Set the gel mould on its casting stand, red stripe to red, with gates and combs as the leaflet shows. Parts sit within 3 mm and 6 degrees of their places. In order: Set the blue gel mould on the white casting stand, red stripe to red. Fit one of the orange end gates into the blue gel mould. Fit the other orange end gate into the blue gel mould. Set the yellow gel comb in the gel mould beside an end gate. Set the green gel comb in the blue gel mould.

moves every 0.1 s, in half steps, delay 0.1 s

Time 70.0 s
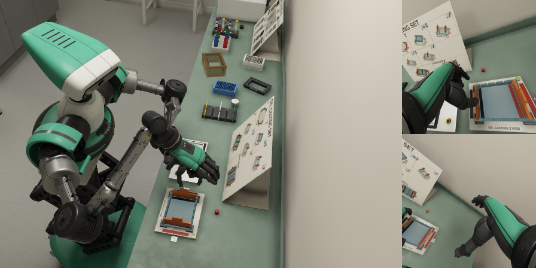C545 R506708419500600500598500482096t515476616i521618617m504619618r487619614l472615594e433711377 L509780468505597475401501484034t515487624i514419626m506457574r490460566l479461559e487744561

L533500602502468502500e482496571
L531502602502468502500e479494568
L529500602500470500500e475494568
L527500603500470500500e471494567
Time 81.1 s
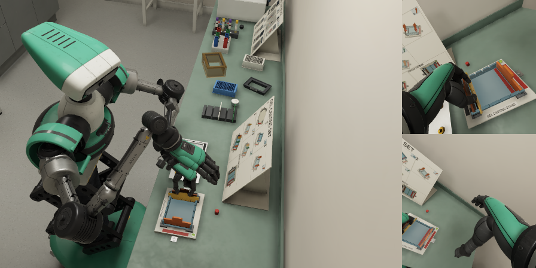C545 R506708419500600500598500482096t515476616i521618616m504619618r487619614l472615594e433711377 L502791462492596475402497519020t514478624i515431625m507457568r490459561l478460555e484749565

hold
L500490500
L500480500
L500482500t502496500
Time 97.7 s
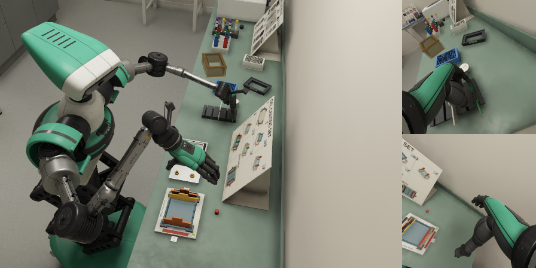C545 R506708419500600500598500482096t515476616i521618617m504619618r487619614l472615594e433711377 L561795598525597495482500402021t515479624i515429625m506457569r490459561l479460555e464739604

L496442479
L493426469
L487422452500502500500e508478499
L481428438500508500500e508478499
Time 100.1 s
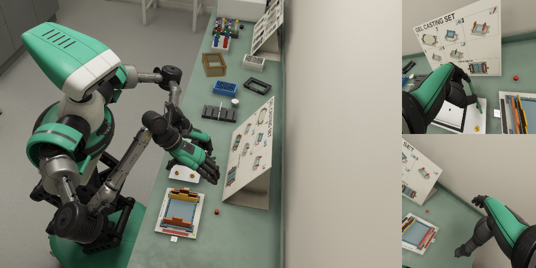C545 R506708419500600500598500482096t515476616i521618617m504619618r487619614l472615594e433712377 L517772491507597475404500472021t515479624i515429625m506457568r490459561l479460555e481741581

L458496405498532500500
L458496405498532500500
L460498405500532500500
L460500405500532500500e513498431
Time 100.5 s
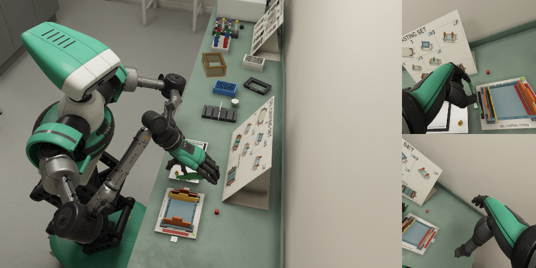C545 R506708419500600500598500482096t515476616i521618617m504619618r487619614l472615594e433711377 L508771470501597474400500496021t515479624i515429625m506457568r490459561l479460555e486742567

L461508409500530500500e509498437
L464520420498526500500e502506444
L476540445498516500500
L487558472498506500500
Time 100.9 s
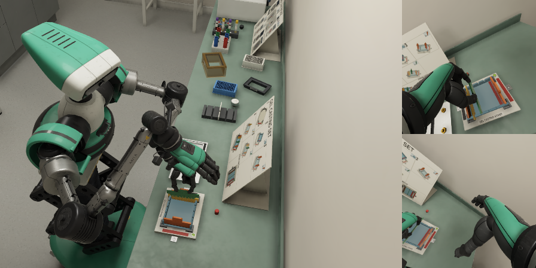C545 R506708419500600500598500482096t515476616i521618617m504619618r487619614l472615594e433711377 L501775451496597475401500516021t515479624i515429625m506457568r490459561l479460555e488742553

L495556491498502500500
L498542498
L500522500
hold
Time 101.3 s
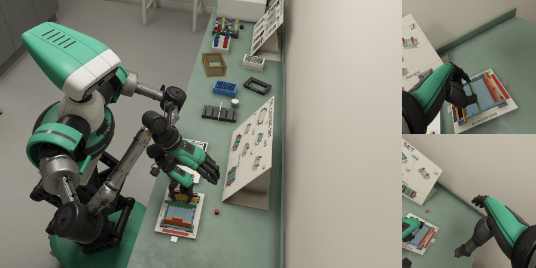C545 R506708419500600500598500482096t515476616i521618617m504619618r487619614l472615594e433711377 L500785449495597474402500518021t515479624i515429625m506457568r490459561l479460555e486747551

hold
hold
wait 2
L500500500
L500504498502502502500
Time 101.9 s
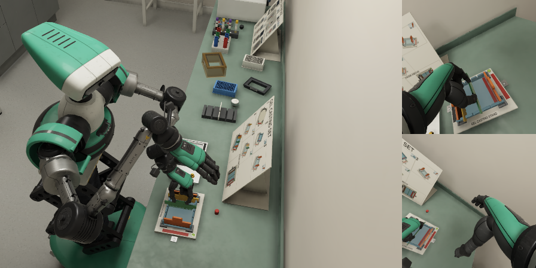C545 R506708419500600500598500482096t515476616i521618617m504619618r487619614l472615594e433711377 L500786449496597474402500518021t515479624i515429625m506457568r490459561l479460555e486748551

L500508498
L500508500
L500508500
L500508500
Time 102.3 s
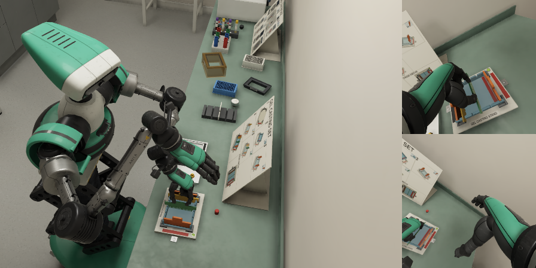C545 R506708419500600500598500482096t515476616i521618617m504619618r487619614l472615594e433711377 L500787449494597475402499519021t515479624i515429625m506457568r490459561l479460555e486748550

L500508500
L500508500
L500506500
L500504500
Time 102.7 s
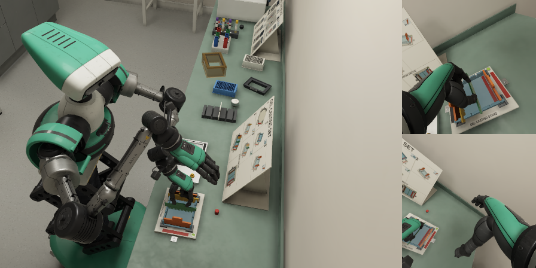C545 R506708419500600500598500482096t515476616i521618617m504619618r487619614l472615594e433711377 L500789449494597475402499519021t515479624i515429625m506457568r490459561l479460555e485749551

L500504500
L498506500t499495500r500500499
L498506500
L500506500e502496502
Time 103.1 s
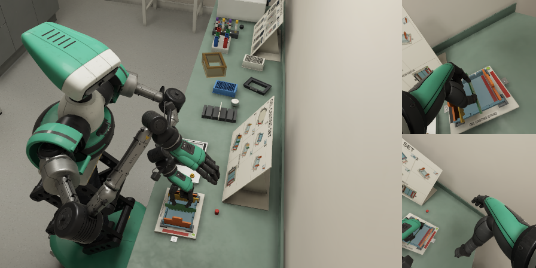C545 R506708419500600500598500482096t515476616i521618617m504619618r487619614l472615594e433711377 L500791449494597475402499519021t514479624i515429625m506457568r490459561l479460555e485750551

L500508500
L500508502
L500506500
L500502500
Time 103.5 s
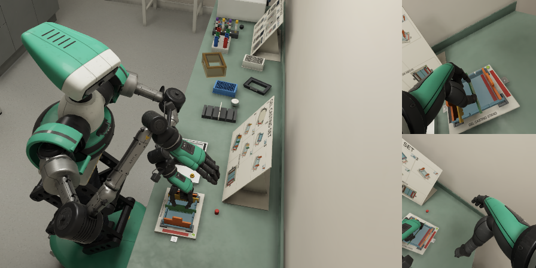C545 R506708419500600500598500482096t515476616i521618617m504619618r487619614l472615594e433711377 L500792449494597475402499519021t514479625i515429625m506457568r490459560l479460555e485750551

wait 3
Lt500498500i500502500
Lt500501500i500501500
Li500499500
Lt500502500i500498500
Lt500502500i500497500
Lt500503500i500497500
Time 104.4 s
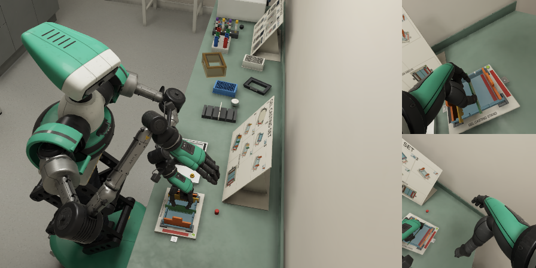C545 R506708419500600500598500482096t515476616i521618617m504619618r487619614l472615594e433711377 L500792449494597475402499519024t514480625i515427625m506457568r490459560l479460555e485750551

Lt500507500i500493500m500500502r500500502l500500502
Lt501506500m500500504r500501503l500501502
Lm500500504r500501504l500501503
Lm500500503r500500502
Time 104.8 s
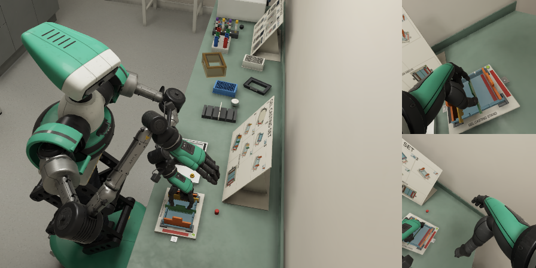C545 R506708419500600500598500482096t515476616i521618617m504619618r487619614l472615594e433711377 L500792449494597475402499519033t514487625i515420625m506457571r490460563l478461557e485750551

Lr500500502l500500502
Lm500500501
hold
Lr500500501
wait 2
L500490500
L500476500
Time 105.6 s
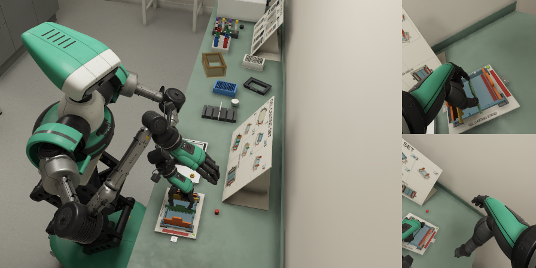C545 R506708419500600500598500482096t515476616i521618617m504619618r487619614l472615594e433711377 L500792449494597475402499519034t515488625i515420625m506457574r490460566l478461559e485750551

L498458504
L491444507
L478440520
L458448536e508480523
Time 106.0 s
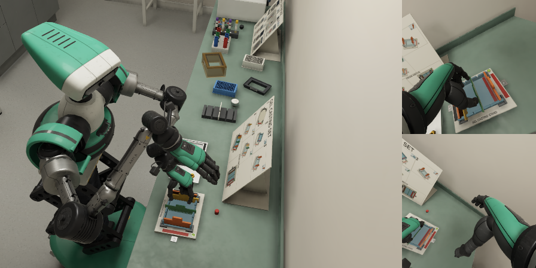C545 R506708419500600500598500482096t515476616i521618617m504619618r487619614l472615594e433711377 L498783450494597475402499519034t515488625i515420625m506457574r490460566l478461559e486747551

L447456545e505482529
L445462546
L454470539
L467480529
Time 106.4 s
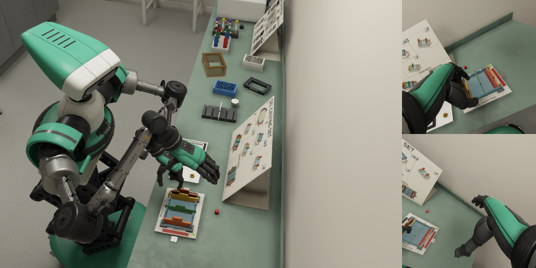C545 R506708419500600500598500482096t515476616i521618617m504619618r487619614l472615594e433711377 L488773459495597474402500519034t515488625i515420625m506457574r490460566l478461559e487744556

L482488516
L493496505
hold
hold
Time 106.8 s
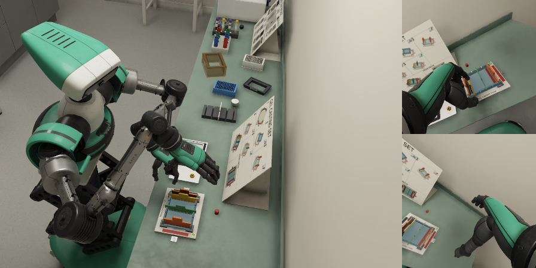C545 R506708419500600500598500482096t515476616i521618617m504619618r487619614l472615594e432711377 L484771462495597475402499519034t515488625i515420625m506457574r490460566l478461559e487744558

hold
hold
hold
hold
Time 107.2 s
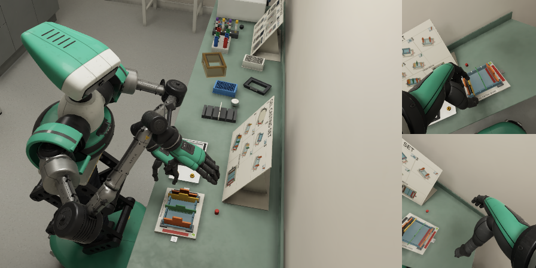C545 R506708419500600500598500482096t515476616i521618617m504619618r487619614l472615594e433711377 L484771462494597475402499519034t515488625i515420625m506457574r490460566l478461559e487744558

hold
hold
hold
hold
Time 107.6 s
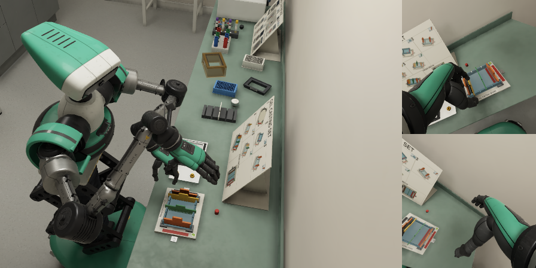C545 R506708419500600500598500482096t515476616i521618617m504619618r487619614l472615594e433711377 L484771461494597475402499519034t515488625i515420625m506457574r490460566l478461559e487744558

done
